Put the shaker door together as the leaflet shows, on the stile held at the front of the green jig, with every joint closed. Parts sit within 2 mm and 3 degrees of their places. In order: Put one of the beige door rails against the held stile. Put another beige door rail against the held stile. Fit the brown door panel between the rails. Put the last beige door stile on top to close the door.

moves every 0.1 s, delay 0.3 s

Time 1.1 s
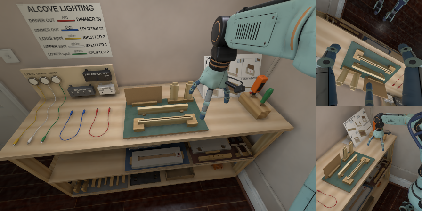C544 R546595345499600500400500491142t500418647i571541647m429541647e549518259

hold
B504502500
B514508500
B528515501
B539522502
B547526502
B550528502
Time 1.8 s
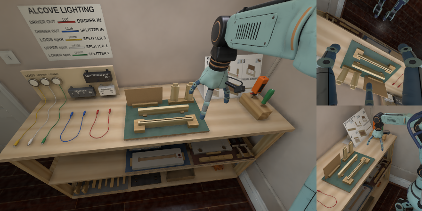C544 R546595345499600501400499491142t500418647i571541647m429541647e548518260

B548527501
B541523501
B532517501
B518510501
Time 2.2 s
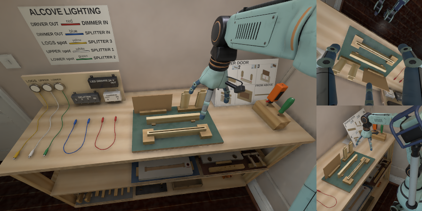C544 R546595345500600500400500491142t500418647i571541647m429541647e549517258

hold
hold
hold
hold
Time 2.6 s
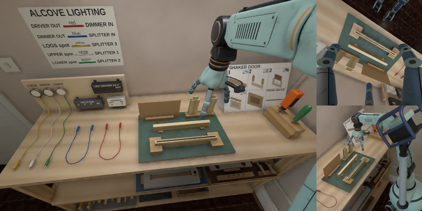C544 R546595345500600500400500491142t500418647i571541647m429541647e549517258

hold
hold
hold
hold
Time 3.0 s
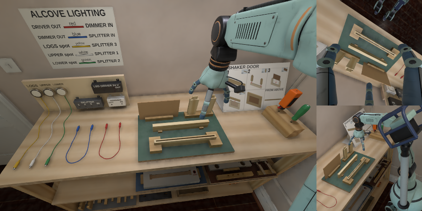C544 R546595345500600500400500491142t500418647i571541647m429541647e549517259

hold
R501501503500502500500t500503500i497498500m503498500
R503502506500505500500t500512500i490494500m510494500
R507504511500510500500i490494500m510494500
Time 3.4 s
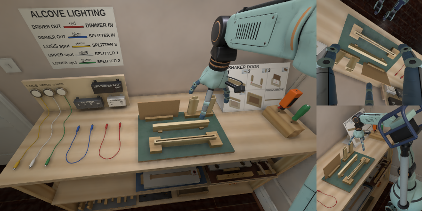C544 R546595345500600500400500491142t500418647i571541647m429541647e549518259

R509506515500514500500t500510499i491495499m509495499
R511507518500516500500t500506500i491495500m509495500
R511507519500518500500t500505500i490495500m510495500
R512507520500519500500t500505500i490494500m510494500
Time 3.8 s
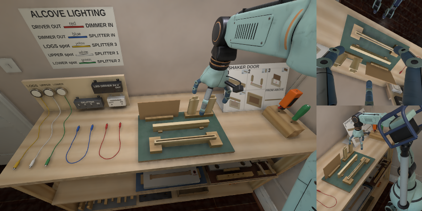C544 R549597350499600500400499505122t500431647i560534647m440534647e549519264

R512508520501518500500t500507500i490494500m510494500
R511508520501518499500t500508500i490494500m510494500
R512507520500518499500t500508500i490494500m510494500
R512507521500519500500t500508500i490494500m510494500
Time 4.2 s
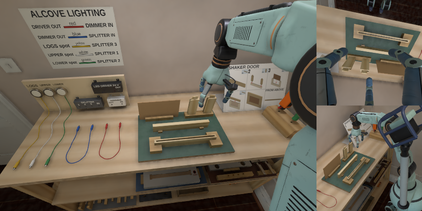C544 R554600358499600500405499532099t500438647i548528647m452528647e551523272

R512508521501519500500t500508500i496498500m504498500
R512508520501518500500t500509500i495498500m505498500
R512508520500518500500t500511500
R511507520500518500500t500503500i494497499m506497499
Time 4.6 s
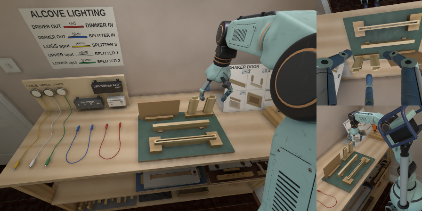C544 R559603367500600500418500557076t500448647i537521647m463521647e552528281

R511508520500519500500t500511498i484490495m516490495
R512508520501519500500t500504499i496497499m504497499
R512508520501518499500t500503500i505502501m495502501
R512507520500518499500
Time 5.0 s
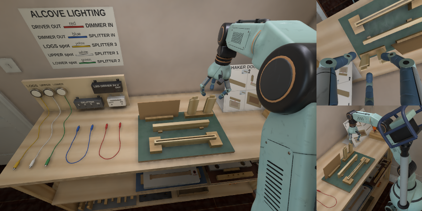C544 R564606376499600499437500578059t500457646i530518646m470518646e555535290

R512508521500518500500t500499501
R512509520501518500500
R512511520501518500500
R510513518500517500500
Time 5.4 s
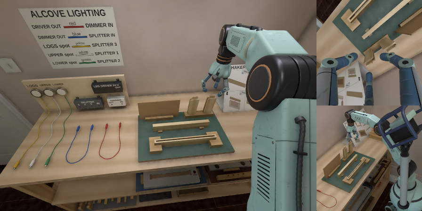C544 R570610385500600499461501592063t500460646i534519646m466519646e558543299

R509516517500515500500
R506517511501510500500
R503515505501505500500
R501508501
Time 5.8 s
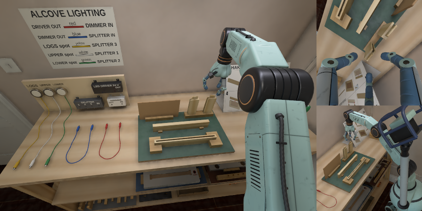C544 R575615392500600499486501599064t500460647i535520646m465520646e561554307

hold
hold
hold
hold
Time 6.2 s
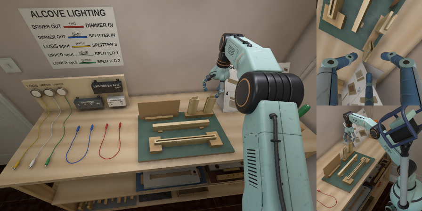C544 R575620394500600500490500600064t500460647i535520646m465520646e561556308

R500504500t500512500i490494500m510494500
R500510500
R500518500t500513500i489494500m511494500
R499525500t500512500i489494500m511494500
R499529500t500502499i498499499m502499499
R500528499t500506498i493496498m507496498
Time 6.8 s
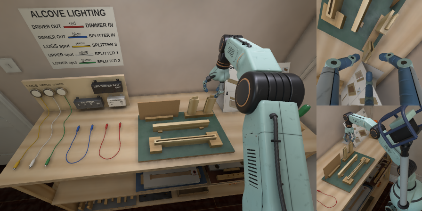C544 R575622394500600500490500600045t500471647i527515647m473515647e561556308

R500521499t500502500i499499500m501499500
R500513500t500506499i494497499m506497499
R499506500t500508498i492495497m508495497
Rt500509496i490494495m510494495
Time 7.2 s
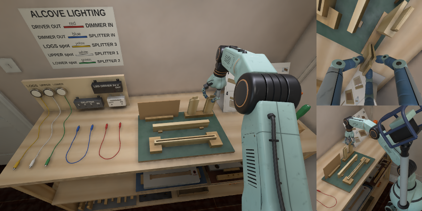C544 R575634394500600500490500600029t500478646i520511646m480511646e561557309

Ri493494496m507494496
Rt500510496i496493497m504493497
Ri498493498m502493498
Rt500509497
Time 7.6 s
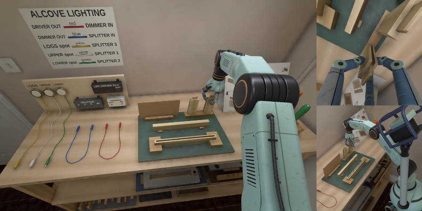C544 R575637394500600500490500600020t500480646i513511644m487511644e561557309

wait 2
R500494500t500510496i499493499m501492499
R500486500
R500473499
R500464495
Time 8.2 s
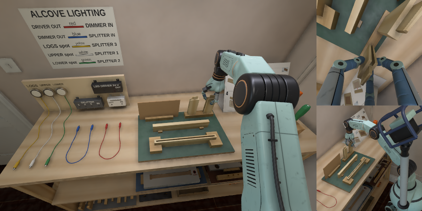C544 R575636394500600500490500600020t500480647i513510644m487510644e561557309

R498466483i500492498m500493498
R495475471499500500500
R493485459498500500500
R492494451t500510496i495496497m505496497
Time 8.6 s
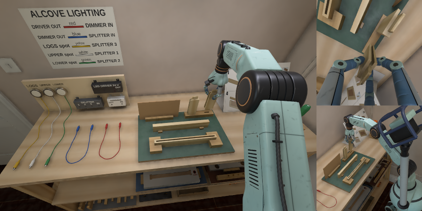C544 R575623390500600500490500600020t500479647i513509645m486509645e560551304

R492498448498500500500
R492499448497500500500
R492499449497500500500
R492500452497500500500
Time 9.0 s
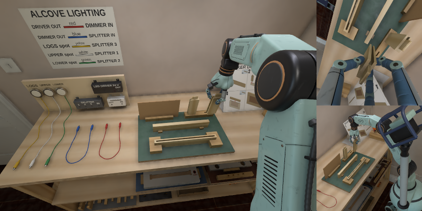C544 R571619370500600499490501600019t500479647i512510644m487510644e557533288

R493502460
R495505472
R498507486
R499507495
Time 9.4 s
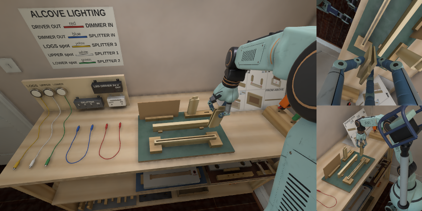C544 R568619350500600496490504599018t500480647i512510644m488510644e554523273

R500505499499500500500
R500502500
hold
hold
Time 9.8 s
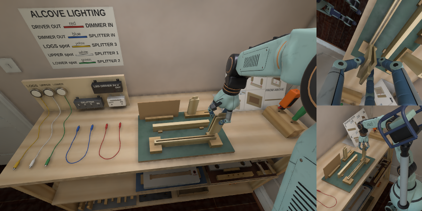C544 R567622346500600495490505599018t500480647i512510644m488510644e554522271

hold
R500501500499500500500
R500501501498501499500
R501503501498501499500
R501504501
R500505500
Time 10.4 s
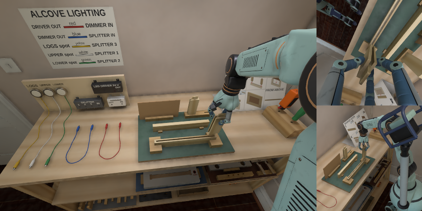C544 R567622346500600494490506599018t500480647i512510644m488510644e554523272

R500505500
R500505500
R500505500
R500506500
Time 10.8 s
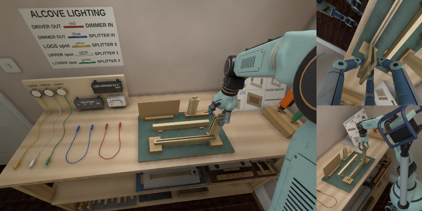C544 R567624346501600492491508599018t500480647i512510644m488510644e554524273

R500506500
R500505500
R500505500
R500505500
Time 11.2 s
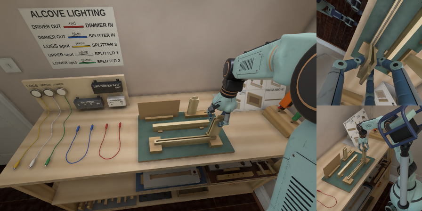C544 R567627346501600492491508599018t500480647i512510644m488510644e554524274

R500505500
R500505500
R500505500
R500504500
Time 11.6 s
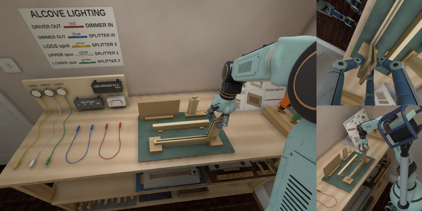C544 R567629346501600493491508599018t500480647i512510644m488510644e554525275

hold
hold
R500503500t500507497i498496499m502496499
Rt500502499i500499500m501499500
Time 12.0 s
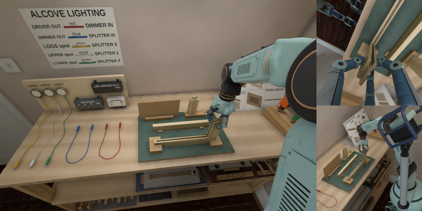C544 R567630346501600493491508599017t500480647i511510643m489510643e554525276

R500503500t500499500i501501500m499501500
Rt500497500i504501500m496501500
R500501500t500495500i505502500m494502500
R500498500t500483499i520508502m480508502
R500492500t500483500i520509503m480509503
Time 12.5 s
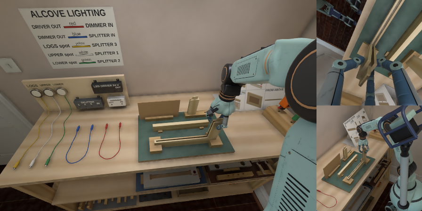C544 R567631346501600492491508599019t500478647i511511643m489511643e554525276

R500485500t500488500m484507502
R500472500i508503501m492503501
R500462501
R498463506i502500500
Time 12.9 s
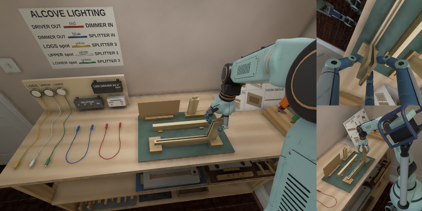C544 R567629346501600493491507599055t500462646i529518646m471518646e554524275

R494469514500500500500
R489483528501500500500
R485497540502500501500
R482503548502500501500
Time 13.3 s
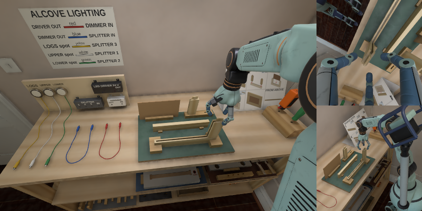C544 R567614348501600493491507599063t500460647i534520646m466520646e553523272

R481505551502500500500
R481506550503500500500
R481506549503500501500
R482509546503500501500
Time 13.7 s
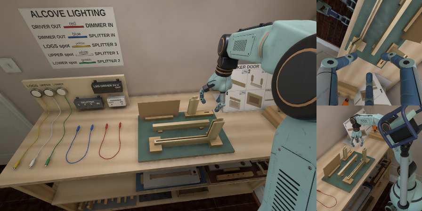C544 R560612366500600495491505599063t500460647i534520646m466520646e552532286

R485512540503500500500
R490514526
R496514511502500501500
R499508503
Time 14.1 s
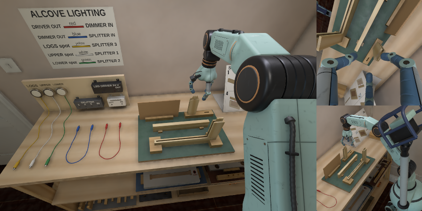C544 R552615386500600498491502600063t500460647i534520646m466520646e550547303

hold
hold
hold
hold
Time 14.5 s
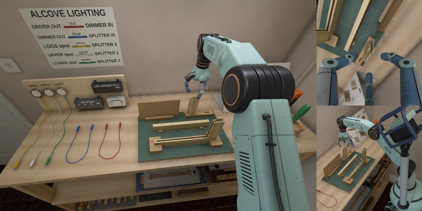C544 R550619391499600500491500600063t500460647i534520646m466520646e550550305

R500504500t500506500i496497500m505497500
R500510500t500512500i490494500m510494500
R500519500t500512500m510494500
R500527500t500512500i490495500m510494500
R499530500t500511500i490494500m510494500
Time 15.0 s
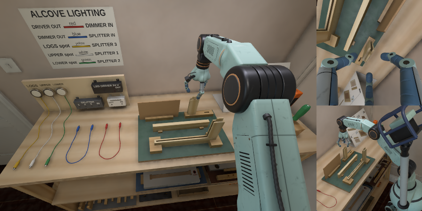C544 R550620391499600500491500600058t500463647i532519646m468518646e550550305

R499528500t500503499i498499499m503498499
R500521500t500506497i493496497m507496497
R500513500t500509496i490494495m510494495
R500506500
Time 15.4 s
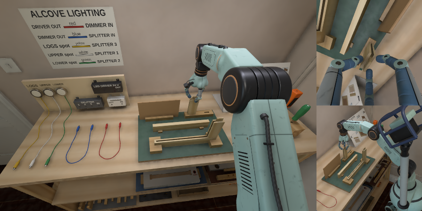C544 R550632391499600500491500600029t500478647i520512646m480511647e550552306

Ri494495498m505495498
Ri498495499m502494499
Ri499494499m500494499
Rt500508497
